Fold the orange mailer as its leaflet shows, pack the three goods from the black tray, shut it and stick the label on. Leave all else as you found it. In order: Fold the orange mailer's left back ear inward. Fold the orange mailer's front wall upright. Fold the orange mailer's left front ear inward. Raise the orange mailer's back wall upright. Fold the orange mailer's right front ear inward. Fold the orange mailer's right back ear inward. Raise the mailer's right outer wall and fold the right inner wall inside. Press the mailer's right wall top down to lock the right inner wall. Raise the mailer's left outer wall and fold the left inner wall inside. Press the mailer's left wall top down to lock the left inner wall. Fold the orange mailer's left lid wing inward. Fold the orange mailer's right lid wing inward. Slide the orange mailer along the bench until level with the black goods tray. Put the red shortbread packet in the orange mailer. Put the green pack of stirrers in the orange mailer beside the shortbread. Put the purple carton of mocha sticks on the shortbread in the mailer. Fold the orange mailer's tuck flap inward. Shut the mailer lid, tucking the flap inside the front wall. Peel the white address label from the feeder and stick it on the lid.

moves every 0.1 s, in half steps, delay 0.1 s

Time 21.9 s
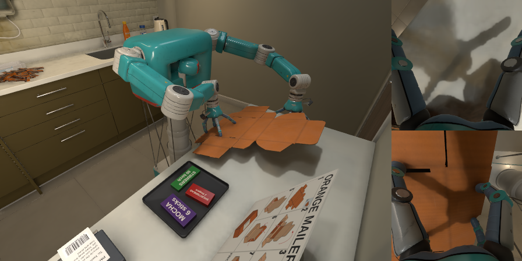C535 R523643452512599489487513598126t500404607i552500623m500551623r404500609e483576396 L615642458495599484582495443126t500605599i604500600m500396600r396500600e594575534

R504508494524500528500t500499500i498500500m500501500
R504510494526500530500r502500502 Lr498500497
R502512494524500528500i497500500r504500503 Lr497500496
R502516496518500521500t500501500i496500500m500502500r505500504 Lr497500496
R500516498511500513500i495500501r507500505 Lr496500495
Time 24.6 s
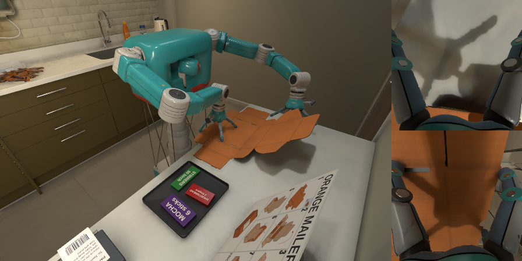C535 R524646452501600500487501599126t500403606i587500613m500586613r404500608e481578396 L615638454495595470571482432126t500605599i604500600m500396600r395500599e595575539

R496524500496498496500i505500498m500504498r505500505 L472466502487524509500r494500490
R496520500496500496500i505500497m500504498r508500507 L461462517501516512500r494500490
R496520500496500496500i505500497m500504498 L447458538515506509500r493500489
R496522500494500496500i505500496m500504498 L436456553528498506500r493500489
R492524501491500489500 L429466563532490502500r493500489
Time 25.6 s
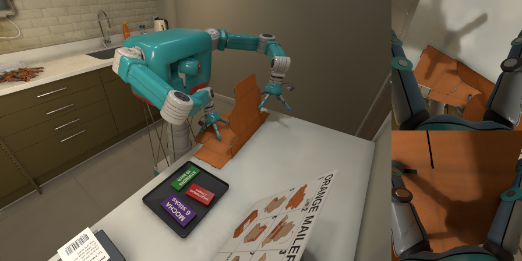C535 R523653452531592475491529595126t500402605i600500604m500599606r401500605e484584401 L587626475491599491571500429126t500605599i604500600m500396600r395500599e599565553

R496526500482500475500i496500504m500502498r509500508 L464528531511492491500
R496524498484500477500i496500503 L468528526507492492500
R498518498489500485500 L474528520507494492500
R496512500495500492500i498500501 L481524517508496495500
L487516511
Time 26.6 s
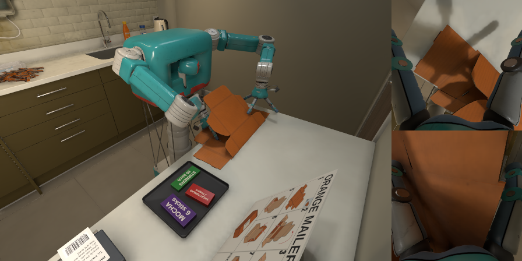C535 R524657452551577461500545589126t500402605i596500608m500598606r401500606e485589406 L580631482497600496575500434126t500605599i604500600m500396600r395500599e598566553

L549482456491514507500r494500490
L547490457491510507500r494500490
L543494463493508508500r494500490
L538498469496506504500r494500490
L534500472498506502500r494500490
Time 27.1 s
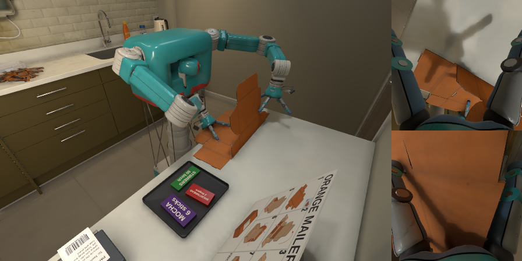C535 R524657452551577461500545589126t500402605i597500608m500598607r401500606e485589406 L593629470488599490568501427126t500605599i604500600m500396600r395500599e598567547

L532502474498504500500r494500490
L530504478498504500500r496500495
L529504484500504498500r499500498
L529502490502502496500r499500499
L532502498505502492500
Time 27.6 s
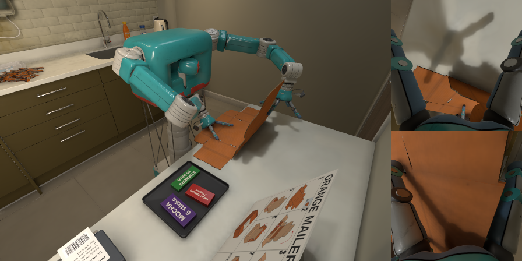C535 R524657452551577461500545589126t500402605i597500608m500598607r401500606e485589406 L602630464488599490565500424126t500605599i604500600m500396600r396500600e597568541

L539504509509500491500
L547510520511500487500
L546522531513498483500
L535532537513496483500
L507530535513494485500
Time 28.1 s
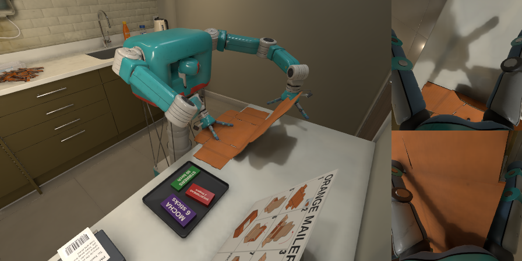C535 R524657452551577461500545589126t500402605i597500608m500598607r401500606e485589406 L613634469500600500566500425126t500605599i604500600m500396600r396500600e596568539

L484522527511496489500
L483510515
L492502505
hold
L498498500500500498500
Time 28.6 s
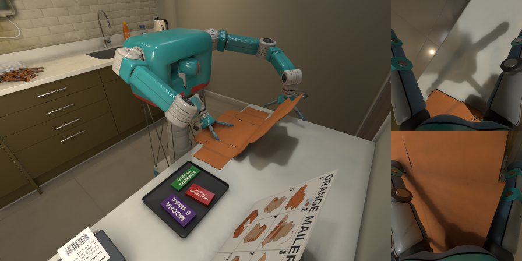C535 R524657452551577461500545589126t500402605i597500608m500598607r401500606e485589406 L612639474506600506567500426126t500605599i604500600m500396600r396500600e597569541

hold
hold
L487498517t500498503i496500504m500504504r504500504
L471496536500498500500t500490509i495500505m500505505r505500505
L456492549500492500500i497500503m500503503r503500503
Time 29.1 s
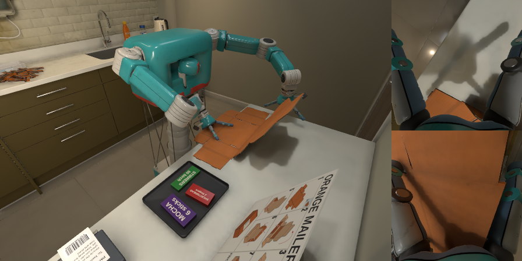C535 R524657452551577461500545589126t500402605i597500608m500598607r401500606e485589406 L610639476507600506568500426126t500604601i601500603m500399603r399500603e597568545

L444486552500488500500t500495503i496500503m500504503r504500503
L429486541500486500500i502500498m500498498r498500498
L418490524500484502500t500497503i501500500m500499500r499500500
L414498502498478502500t500488509i489500508m500511508r511500508
L415504482498472502500t500477513i472500517m500528517r528500516
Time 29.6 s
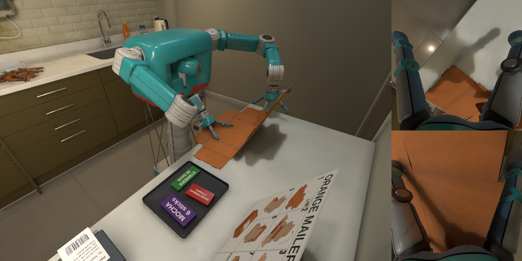C535 R524657452551577461500545589126t500402605i597500608m500598607r401500606e485589406 L592637486505600506577500436126t500594609i596500609m500404609r406500610e598567553

L426510464496468504500t500474511i461500516m500539516r538500515e495518462
L441514455492466505500t500511493i510500492m500490492r486500489
L463514453490470505500t500520488i523500485m500477485r470500479
L483514455492476503500r463500474
L501510460494486502500t500506495r476500478
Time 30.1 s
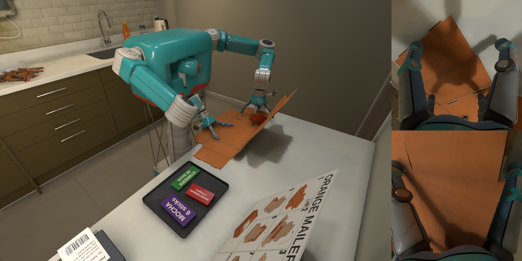C535 R524657452551577461500545589126t500402605i597500608m500598607r401500606e485589406 L576640476500600501592500461126t500592610i589500614m500411614r412500614e596573543

L510506469496492502500r485500483
L509500483
L502496498500500500500r495500492
L496488528502508498500r503500502
L496482552506518496500r508500508
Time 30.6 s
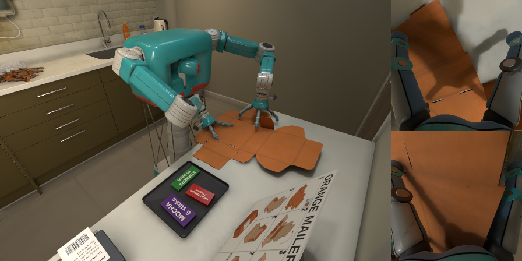C535 R524657452551577461500545589126t500402605i597500608m500598607r401500606e485589406 L577642471500600499593500464126t500595608i595500609m500405609r396500600e596574542

L515478561510528497500r508500507
L544478557510536495500r504500503
L573482546508538497500r501500500
L584488532506534498500r498500498
L557494516502520498500
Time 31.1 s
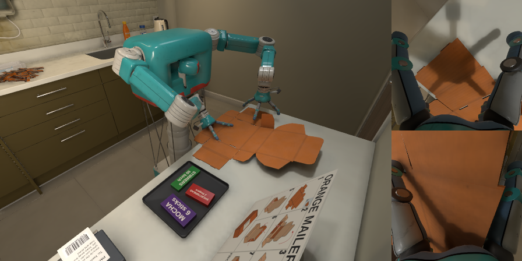C535 R524657452551577461500545589126t500402605i597500608m500598607r401500606e485589406 L589637485504600506579500439126t500595607i595500609m500405609r408500612e598567553

L520496505500508498500
hold
hold
R496498502r504500504 L494492504500496500500t500492507i491500506m500509506r495500495
R494488502t500501500r500500501 L489484507500494500500t500488510i488500509m500512509r499500498
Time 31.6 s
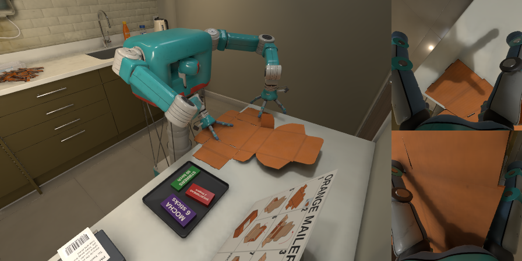C535 R524657452551577461500545589126t500402605i597500608m500598607r402500606e485589406 L594637487506600506575500434126t500595608i595500609m500405609r408500612e598566554

R492478503t500499500 L481470511500490500500t500487509i488500508m500512508r499500498
R487470509t500499499 L471458514498486500500t500486509i491500506m500509506r499500498
R481470515t500509508i490500507m500490508r509500507 L463450513498482500500t500487507i486500507m500514507r498500497
R479476516t500517513i484500511m500483512r516500511 L461450511498480500500t500490505i487500506m500513506r488500489
R485484509500500502500t500518513i483500511m500481512r518500511 L458452503498480502500t500492502i488500504m500512504r486500486
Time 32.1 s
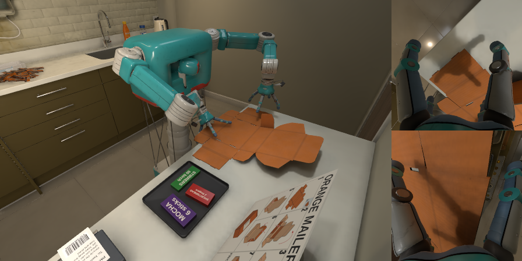C535 R521651454550578462499544590126t500407610i592500612m500593611r408500612e486588406 L587627490505600506583499444126t500574622i577500621m500423621r409500613e599561557

R492490499502500504500t500514509i486500508m500485509r513500507 L456454495498482502500i490500501m500510501
R496492496504500504500t500509505i491500505m500490505r507500502 L457456485498482502500t500497499i487500500m500513500e500482476
R496494494504500504500t500505503i494500503m500494503r502500500 L456462477498480500500t500499500i488500500m500512500e499482464
R496494496504500504500t500503502r501500499 L456470467498480500500t500499500i488500500m500512500
R496494496504500504500i498500501m500498501 L459476459498482502500t500497500i488500500m500512500
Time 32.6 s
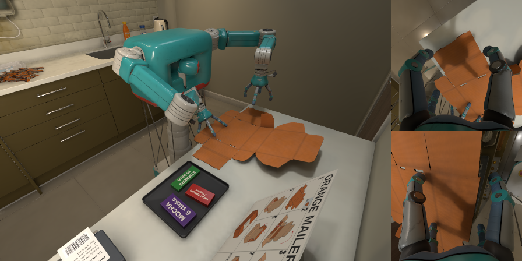C535 R519649454547580464498542591126t500426622i575500622m500574622r427500624e485586404 L575616486503600505592499460111t500567623i558500623m500442623r398500603e599557550

R496494496504500502500 L463484453498482502500t500491500i488500500m500512500
R496494496504500502500i499500501 L466490449498480500500t500491500i488500500m500512500
R496494496504500504500 L468494447498480500500t500492500i495500500m500505500
R496494494502500504500e499488492 L470498446498482500500i495500500m500505500
R496494496502500504500 L472506446498482500500t500496500
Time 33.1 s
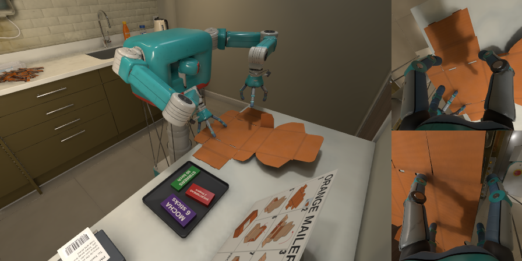C535 R518648452544583467496539592126t500427623i573500623m500573623r427500623e484584401 L566613472502600504597499478086t500556623i543500623m500457623r398500603e596558534

R496494496504500504500 L474512446496480500500t500496500i497500500m500503500
R496494496504500504500 L478520448496480500500t500495500
R498494496504500504500 L483530453496482500500t500495500
L489540461498482502500t500496500
R498496500 L495548465498480502500t500497500
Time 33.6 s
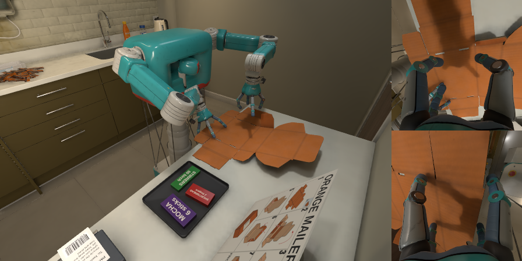C535 R517647451541586469495536593126t500427623i573500623m500573623r427500623e482582399 L560620458501600502600499495076t500549623i540500623m500460623r398500603e591564522

L500550474496480500500t500497500
L505552480496482500500t500497500
L507544488498486500500
L504532494498490500500t500498500
L502516498498494500500
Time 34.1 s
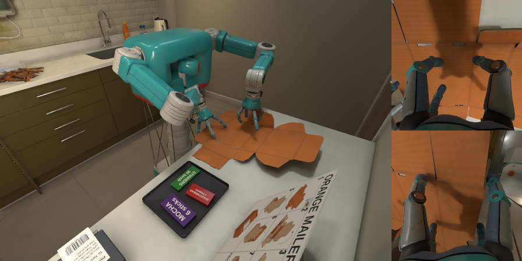C535 R517647451541586469495536593126t500427623i573500623m500573623r427500623e482582399 L561633452500600500599500512072t500545623i540500623m500460623r398500602e588571519

Lt500510500i498500500m500502500r498500498
Lt500502500i487500497m500513497r505500505
Lt500505500i499500500m500501500r501500501
Lt500494499i503500500m500497500r509500507
Li506500501m500494501r512500508
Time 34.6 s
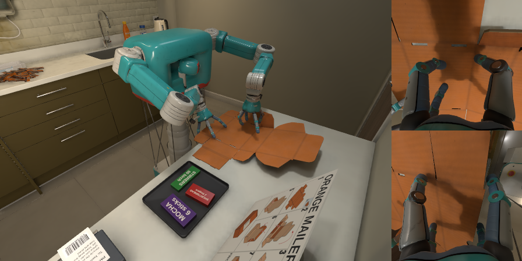C535 R517647451541586469495536593126t500427623i573500623m500573623r427500623e482582399 L561634452500600500599500514071t500550624i535500622m500465622r400500605e588572519

Lr513500509
Lt500497500r512500508
Lt500497500r512500508
Lt500497500r512500507
Lt500497500r511500506
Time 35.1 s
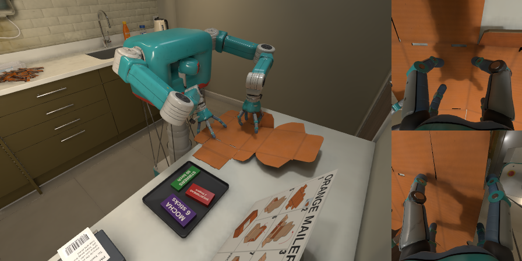C535 R517647451541586469495536593126t500427623i573500623m500573623r427500623e482582399 L561634452500600500599500514068t500543623i539500623m500461623r419500618e588572519

Lr510500504
Lr509500502
Lr513500501
Lr513500500
Lr512500500
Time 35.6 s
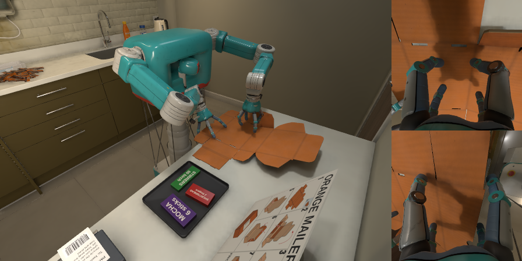C535 R517647451541586469495536593126t500427623i573500623m500573623r427500623e482582399 L561634452500600500599500514066t500540623i539500623m500461623r436500623e588572519

Lr512500500
Lr513500500
Lr512500500
L498508500t500498500i497500500m500503500r505500500
L496520500t500487497i482500496m500518496r516500498
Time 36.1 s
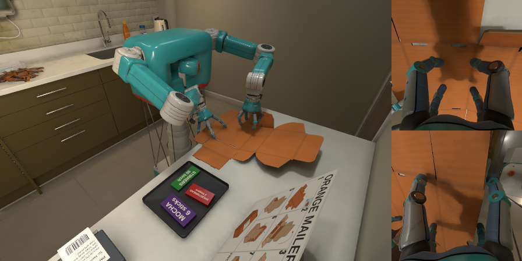C535 R517647451541586469495536593126t500427623i573500623m500573623r427500623e482582399 L561635452500600500599500514066t500540623i539500623m500461623r455500623e588572519

L496530500500502498500t500500501i501500500m500499500r505500500
L498534500500504498500t500504501
R502492500500502500500 L496530500r498500501
R504482498500504500500 L498524500
R506468496 L498522502
